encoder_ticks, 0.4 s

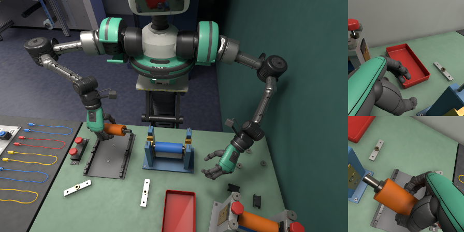R joints 87 76 -85 135 78 -76 73, 353 -186 209, -32 24 -92, 93 -12 -35, 40, tips 15 21 124, 23 75 125, 6 76 125, -10 42 56, -22 42 51. L joints 44 76 -55 107 106 -35 16, 475 220 172, -10 -63 -77, -99 16 0, 38, tips 15 -20 125, 24 -73 125, 6 -74 125, -10 -40 66, -21 -39 59. Torso joints 359. Base. Camera 775 98 849, -62 -3 -78, -6 100 1
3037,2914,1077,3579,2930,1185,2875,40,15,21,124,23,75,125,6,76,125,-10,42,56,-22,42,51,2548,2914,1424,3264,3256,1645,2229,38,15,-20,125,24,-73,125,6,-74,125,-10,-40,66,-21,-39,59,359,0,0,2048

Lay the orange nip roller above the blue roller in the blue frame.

3120,2778,1152,3471,3044,1111,2943,25,18,54,113,22,58,121,6,59,120,-10,42,56,-22,42,51,2548,2916,1425,3265,3258,1644,2228,37,15,-20,125,24,-72,125,6,-74,125,-10,-40,65,-22,-39,59,358,0,0,2048
